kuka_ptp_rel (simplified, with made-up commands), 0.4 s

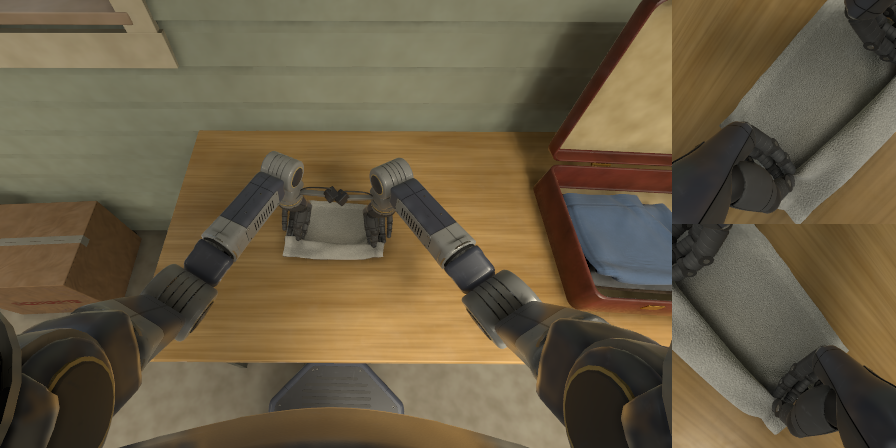R joints 11 34 -47 59 23 -82 19, 465 -90 830, -56 -10 -82, 81 14 -57, 0, tips 16 44 122, 21 59 126, 4 56 124, -12 52 122, -27 54 109. L joints 10 34 -42 58 21 -82 12, 478 106 833, -54 13 -83, -81 20 56, 0, tips 16 -46 122, 22 -58 125, 4 -56 124, -12 -52 122, -27 -54 109. Torso joints 716. Base. Head 1 60. Camera 101 1 1561, 50 1 -87, 2 -100 0

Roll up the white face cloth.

R: PTP_REL {A1 -1.25, A2 1.65, A3 0.43, A4 -2.59, A5 0.92, A6 0.20, A7 -0.33}
R: GRIP(0.1)
L: PTP_REL {A1 -1.43, A2 1.92, A3 0.46, A4 -2.96, A5 0.95, A6 0.11, A7 -0.13}
